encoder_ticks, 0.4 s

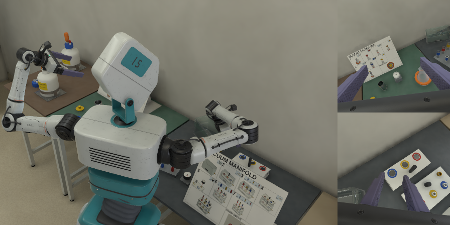R joints 91 48 -105 93 -121 90 115, 547 -400 154, 21 -51 -84, -92 -40 0, 44. L joints 9 74 51 110 -74 92 -21, 410 414 506, 74 -43 -51, -59 -78 -20, 128. Torso joints 399. Base. Camera -985 -523 1416, 77 25 -59, 32 -95 2
3085,2599,854,3108,675,3068,3360,44,2145,2891,2626,3298,1206,3099,1814,128,399,0,0,2048

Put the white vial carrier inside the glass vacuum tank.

3058,2557,877,2992,721,3131,3469,44,2145,2890,2626,3298,1206,3099,1814,128,399,0,0,2048
